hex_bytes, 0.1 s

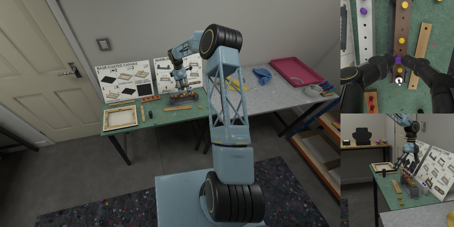R 89 797 869, 19 98 -4, 23 -8 -97, 9, tips 0 -16 176, 30 109 169, 0 17 178, -30 109 169. Camera 955, 0 80 60, 100 0 0

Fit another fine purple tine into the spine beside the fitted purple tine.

80083B811800800800FFF80080E7FF8007E780D8007F37F38007E980B
